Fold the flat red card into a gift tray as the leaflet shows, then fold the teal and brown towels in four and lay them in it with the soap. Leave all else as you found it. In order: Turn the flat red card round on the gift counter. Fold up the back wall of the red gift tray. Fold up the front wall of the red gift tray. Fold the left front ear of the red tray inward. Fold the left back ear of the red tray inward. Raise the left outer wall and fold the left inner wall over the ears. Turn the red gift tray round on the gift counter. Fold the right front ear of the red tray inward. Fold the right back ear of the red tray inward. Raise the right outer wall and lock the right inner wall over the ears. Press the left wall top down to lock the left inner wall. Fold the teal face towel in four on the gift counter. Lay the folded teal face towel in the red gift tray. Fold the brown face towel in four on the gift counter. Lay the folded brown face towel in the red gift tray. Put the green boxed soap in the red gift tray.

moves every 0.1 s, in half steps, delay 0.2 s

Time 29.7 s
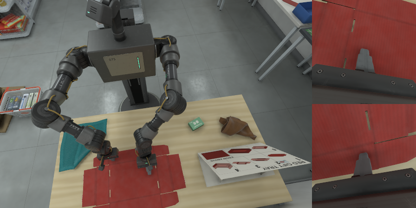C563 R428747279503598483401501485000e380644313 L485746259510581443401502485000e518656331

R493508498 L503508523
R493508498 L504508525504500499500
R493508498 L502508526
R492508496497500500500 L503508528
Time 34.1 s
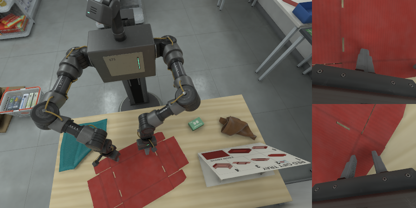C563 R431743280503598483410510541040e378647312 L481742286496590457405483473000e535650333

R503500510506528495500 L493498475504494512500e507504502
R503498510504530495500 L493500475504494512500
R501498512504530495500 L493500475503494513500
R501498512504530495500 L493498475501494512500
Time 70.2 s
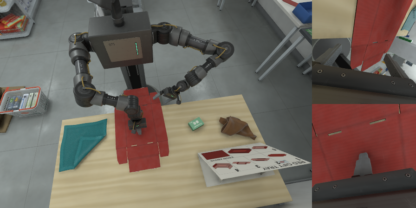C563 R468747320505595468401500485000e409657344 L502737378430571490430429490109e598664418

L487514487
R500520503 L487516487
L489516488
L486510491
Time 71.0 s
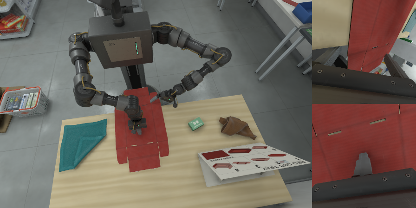C563 R468747320505595468401500485000e409657345 L496742375430571490430429490109e594667411

L484500495
L489496496
L498492497
L502490499
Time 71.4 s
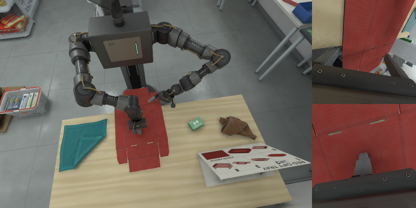C563 R468747320505595468401500485000e410657345 L493742374430571490430429490109e593668408

L502490499
L500490497
L499490496
L498488497
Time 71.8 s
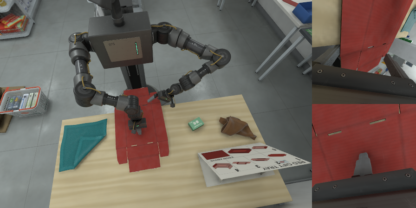C563 R468747320505595468401500485000e410657345 L493740374430571490430429490110e593667408

L498488497
L498488497
L498488497
hold
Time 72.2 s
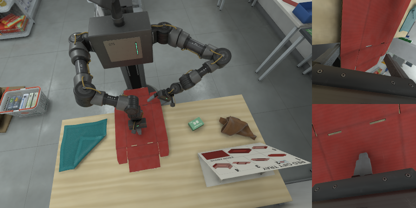C563 R468747320505595468401500485000e410657345 L492738374430571490430429489110e593665408

hold
hold
L498492497
L496486495
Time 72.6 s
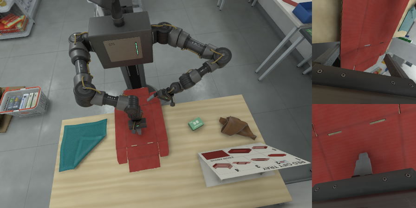C563 R468747320505595468401500485000e410657345 L492737374430571490430429490110e593665408

L495484496
L495486496
L495486496
L494486495
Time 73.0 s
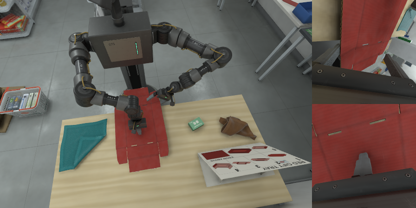C563 R468747320505595468401500485000e410657345 L491734374430571490430429489110e593664407

L495490496
hold
hold
L500500497
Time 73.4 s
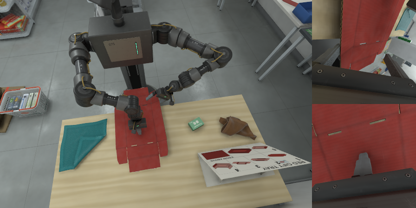C563 R468747320505595468401500485000e410657345 L490732374430571490430429489110e592663406

hold
L504504492
L506508485
L508508474
L508504464
L504500456
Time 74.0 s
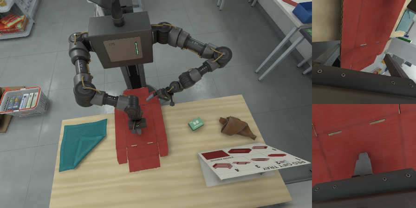C563 R468747320505595468401500485000e410657345 L491733372430571490430429489110e592663407

L504498452e488492481
L502496453e490488480
L501494459
R500520503 L497490467
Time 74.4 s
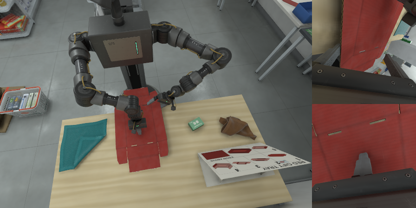C563 R468747320505595468401500485000e410657345 L493733365430571490430430489110e591662404

L492484473
L488484484
L486482488
L484482489
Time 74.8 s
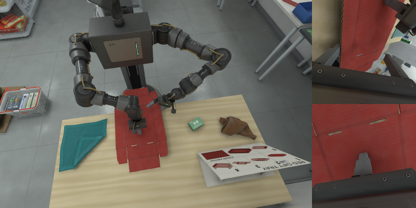C563 R468747320505595468401500485000e409657344 L492731359430571490430430489110e589660401

L483484491
L484486492
L482488493
L481488492
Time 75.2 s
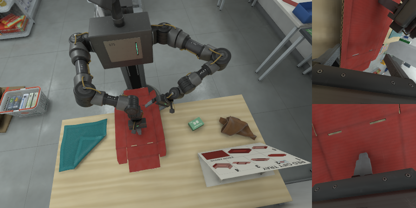C563 R468747320505595468401500485000e409657344 L489728359430571490430430489110e587659399

L481490492
L478490491
L480492493
L485496494
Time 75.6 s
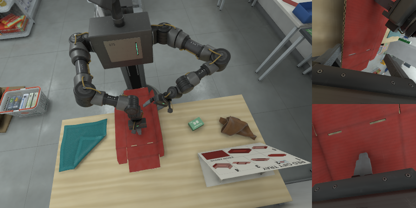C563 R468747320505595468401500485000e409657344 L486725358431571490429430489110e586657396

hold
hold
L490498493
L481498492
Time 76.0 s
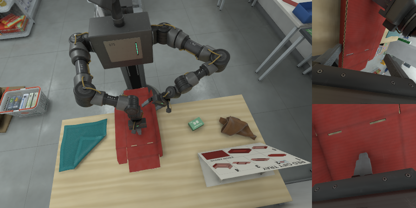C563 R468747320505595468401500485000e409657344 L484724358431571490429430489110e584657395

L478498491
L480500493
L481500492
L482502493
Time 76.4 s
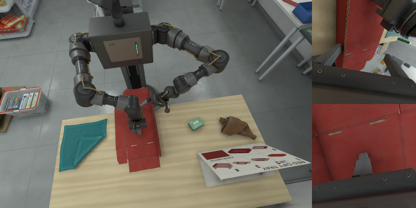C563 R468747320505595468401500485000e409657344 L482724357431571490429430489110e583657393

L484504492
L485504494
L485504494
L486504495
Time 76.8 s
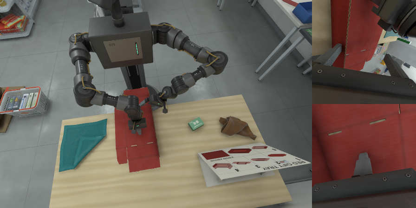C563 R468747320505595468401500485000e409657344 L479724357431571490429430489110e581657391

hold
hold
hold
L503502498
L510500500
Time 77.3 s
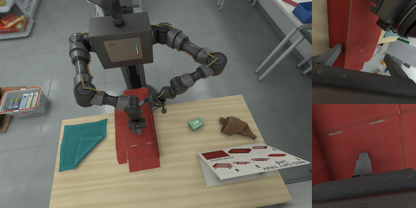C563 R468747320505595468401500485000e409657344 L477724356431571490429430490110e580657389

L516500501
L516498501e513494513
L516498501e513492513
L513498500
